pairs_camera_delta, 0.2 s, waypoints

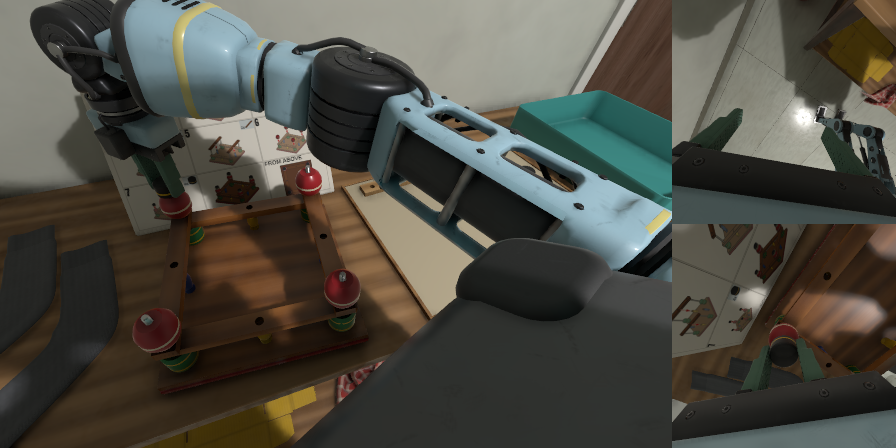R -272 -63 489, 0 68 73, 90 31 -29, 35. L -536 424 32, 0 68 73, 78 -46 43, 110. Base. Head -39 47. Camera 469, 0 -68 -73

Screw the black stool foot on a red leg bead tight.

R: position x=+0 y=-1 z=-1 rotation rx=+0.0 ry=-0.1 rz=-0.1 grip=+15 | L: position x=+0 y=+0 z=+0 | base forward=+0 left=+0 turn_left=+0.0 | head pan=+0.1 tilt=+0.0
